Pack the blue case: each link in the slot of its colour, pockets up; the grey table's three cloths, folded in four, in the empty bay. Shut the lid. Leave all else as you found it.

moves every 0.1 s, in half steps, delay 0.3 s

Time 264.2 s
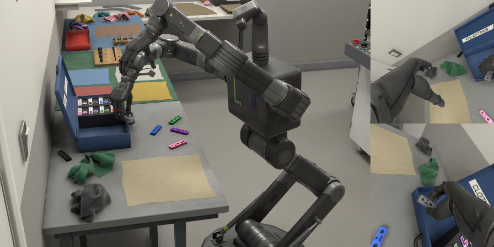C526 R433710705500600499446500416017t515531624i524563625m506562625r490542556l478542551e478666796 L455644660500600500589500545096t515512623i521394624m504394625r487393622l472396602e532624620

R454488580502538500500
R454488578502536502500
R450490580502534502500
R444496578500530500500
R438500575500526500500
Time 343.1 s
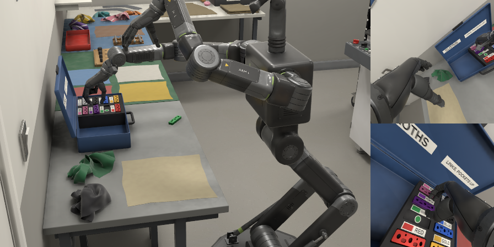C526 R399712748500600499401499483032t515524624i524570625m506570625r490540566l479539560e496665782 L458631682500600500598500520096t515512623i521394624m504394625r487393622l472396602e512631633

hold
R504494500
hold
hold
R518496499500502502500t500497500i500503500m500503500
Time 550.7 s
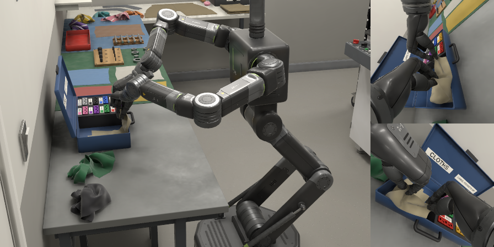C526 R428706721482598492404481478000t514539625i525548625m506549626r490543556l478542551e476640806 L431708701473596506546519413000t516458625i525448626m506450627r490457556l478458551e516671630

R464502494498500510500 L464502492496500508500
R464508494498500510500 L464508494498498510500
R464514494498502510500 L466516494498500510500
R466516494498502510500 L466518494498500510500
R468520495498500508500 L468522495500500508500
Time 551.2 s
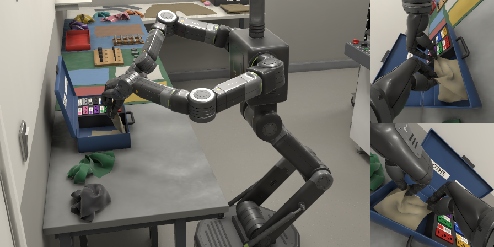C526 R419705719473596490407472478000t514539625i525548625m506549626r490543556l478542551e476641803 L422707699468595502545517412000t516458625i525448626m506450627r490457556l478458551e512669635

R470524497500500506500 L470526495500500508500
R470528497500500506500 L472528495498500506500
R474528495498500506500 L474528495498500506500
R478524497498500506500e497520484 L478522497
R482518497 L484518497500500504500
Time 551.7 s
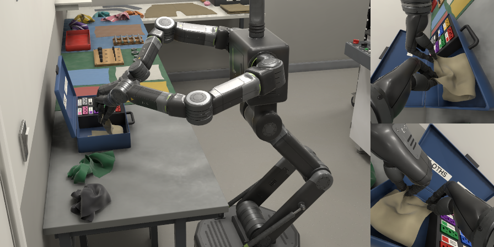C526 R410711717467594489408466479000t514539625i525548625m506549626r490543556l478542551e474648799 L413713697462592501544519412000t516458625i525448626m506450627r490457556l478458551e509673639

hold
L500500498
R502496502
hold
hold
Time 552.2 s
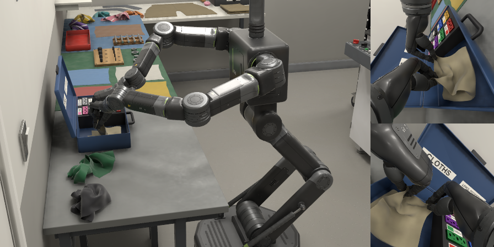C526 R405716716465593488409463479000t514539625i525548625m506549626r490543556l478542551e473653796 L408718696459591501543520412000t516458625i525448626m506450627r490457556l478458551e507677644

hold
R496504500 L496502500498498500500
R490510498 L488508497
R486518497 L480512497496498498500
R482522497 L476516495496498496500
R482524497 L476516495494498498500
R484524495 L480518495
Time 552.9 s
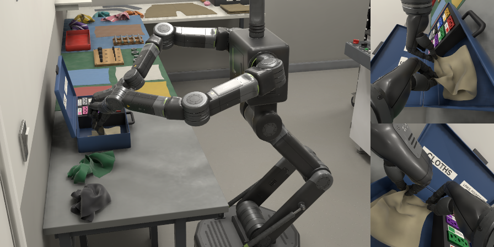C526 R403717716465593488409463480000t514539625i525548625m506549626r490543556l478542551e473654795 L406719696459591499544519412000t516458625i525448626m506450627r490457556l478458551e507677645

R490526498 L484522495
R492526496 L488526495498498500500
R496524498 L492524496
R498520498 L496518496
R500510500
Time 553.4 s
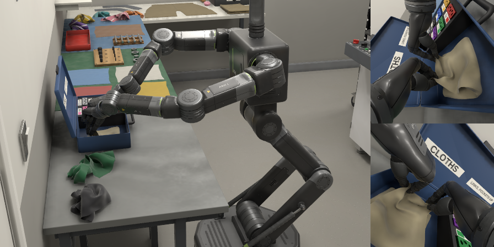C526 R399724715465593488409463480000t514539625i525548625m506549626r490543556l478542551e473659791 L401724694461592496545516412000t516458625i525448626m506450627r490457556l478458551e503678654

hold
R502496502
L504498500
hold
hold
hold
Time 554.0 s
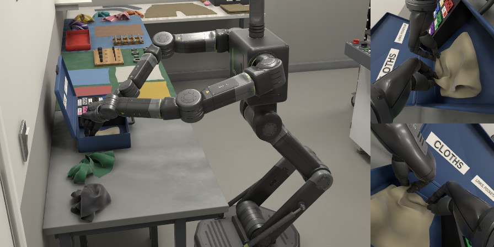C526 R398728714465593488409463480000t514539625i525548625m506549626r490543556l478542551e473663790 L399728694461592496546515412000t516458625i525448626m506450627r490457556l478458551e502679657

Rt504529487i495489495m498487492r500500501 Lt501483493i497509496m500510494r499500501
Rt502513494i498500499m500499496r500499502l501498502 Lt500495497i498500499m500500497r500501504l501502503
Rt501494499i500513501m500513499r500499505l500499504 Lt499509499i500488501m500489498r500502508l501502506
Rt501487499i501517500m499515499r500498505l501498505 Lt498514499i500487500m499486498r500502505l501502507
Rt500484500i500517499m499516500r500499504l500499504 Lt498516500i499487499m500485499l500501505
Rt500489500i500510499m499509500l500500502 Lt499509501i499494499m500492501r500500502l500501503
Rt500497500i500503500m500503500r500500502l500500502 Li499499500m500498501r500500502
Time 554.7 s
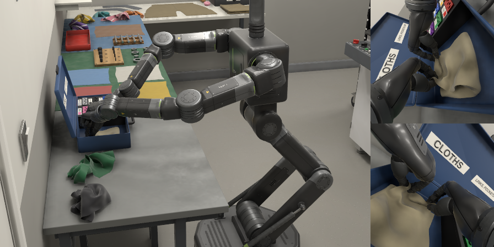C526 R398728714465593488409463480000t515540624i524553626m507553625r490542558l478540553e473663790 L399728693461592495546515412000t517459624i524444626m506447625r490459560l479460554e502679657

Rr500500502 Lt501500500i500501500r500500502
Rr500500502 Lr500500502
R502498500i500499500r500500502l500500502 Lt500499500r500500502
hold
Rr500499501
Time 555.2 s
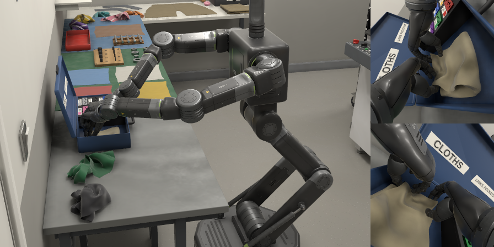C526 R398728714465593488409463480026t515526624i524568625m506567625r490541563l478539558e473663790 L399728693461592495546515412025t515473625i523434626m506434626r490460564l479461559e502679657

Rr500499501
Rl501500500
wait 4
L502494500
hold
hold
hold
R502496500e500494494 L504496500
R502488500 L504488500
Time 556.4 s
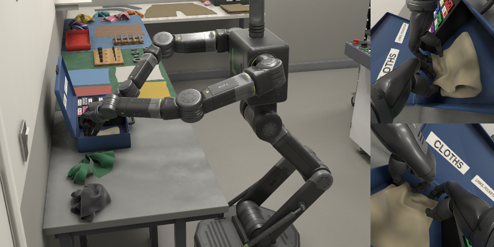C526 R398728714465593488409463480025t515527624i524567625m506567625r490540566l479539559e473663790 L399728693461592495546515412023t515472625i524434625m506434626r490460566l479461559e502679657

R502476500 L506478500
R504462502 L508462500
R506450504 L510450498e499472480
R510442506 L514442497
R514442507e503460518 L520440493
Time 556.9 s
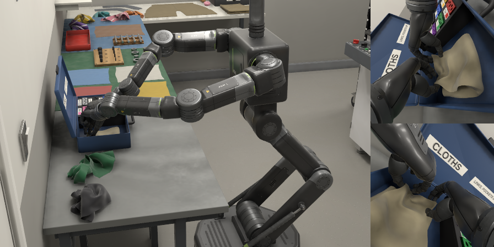C526 R398726714465593488409463480025t515527624i524567625m506567625r490540566l479539559e473661790 L400725693461592495546515412023t515472625i524434625m506434626r490460566l479461559e502678656

R518440509e503456516 L524440491
R518440511 L527442489
R518446511 L524446491
R516454509 L522452491
R514464509 L516460493
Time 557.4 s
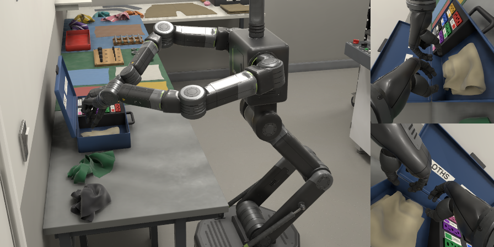C526 R401711716464593488410463480025t515527624i524567625m506567625r490540566l479539559e473652794 L404711692461592495546515412023t515472625i524434625m506434626r490460566l479461559e504671648

R510472506 L514472495
R508484504 L510486498
L504492500
hold
hold
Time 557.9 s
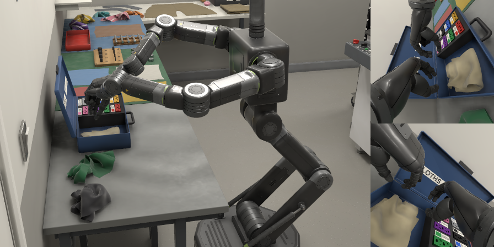C526 R404702718465593488409463480025t515527624i524567625m506567625r490540566l479539559e475645799 L408702690461592495546515412023t515472625i524434625m506434626r490460566l479461559e507667642

hold
Rt510481500i497509500m498508500r500499504l501499504
Rt509476501i497512501m498511502r499501506l500501505
Rt508476501i497512501m498512503r498501506l499500505
Rt508482499i499512500m499512502r498501506l499501506
Rt508484498i500510500m500512501r499502506l499501505
